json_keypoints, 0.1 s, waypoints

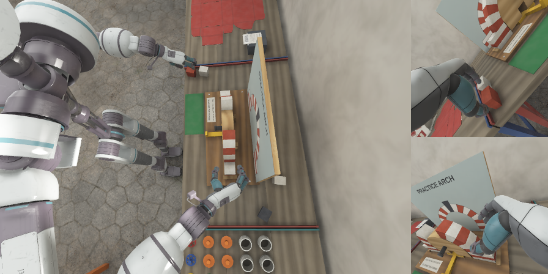R 562 -232 239, 4 79 -61, 100 -3 2, 74, tips 21 11 153, 30 105 155, 5 105 154. L 347 420 95, 31 23 -92, -93 27 -24, 67, tips 22 -14 153, 30 -102 155, 6 -102 155. Base. Camera 557 -330 1024, -10 30 -95, 99 -2 -11
{"right": {"points": [557.4, -327.6, 312.1, 515.5, -230.9, 238.1, 609.0, -234.1, 240.0], "thumb": [21.2, 11.0, 153.4], "index": [30.2, 105.3, 154.8], "middle": [5.3, 104.7, 154.5]}, "left": {"points": [310.3, 391.8, 205.3, 306.5, 431.7, 84.1, 387.6, 408.4, 105.1], "thumb": [21.6, -14.3, 153.5], "index": [30.1, -101.5, 154.8], "middle": [5.7, -101.9, 154.6]}, "base": [0.0, 0.0, 0.000]}

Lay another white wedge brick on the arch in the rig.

{"right": {"points": [579.7, -381.3, 293.1, 537.2, -287.6, 215.5, 631.3, -291.1, 216.9], "thumb": [21.3, 10.9, 153.4], "index": [30.1, 106.3, 154.8], "middle": [5.4, 104.9, 154.5]}, "left": {"points": [311.3, 391.7, 205.5, 307.2, 431.5, 84.3, 388.7, 408.2, 105.3], "thumb": [21.7, -14.0, 153.5], "index": [30.1, -101.8, 154.8], "middle": [5.7, -101.9, 153.9]}, "base": [-0.8, -0.1, 0.000]}
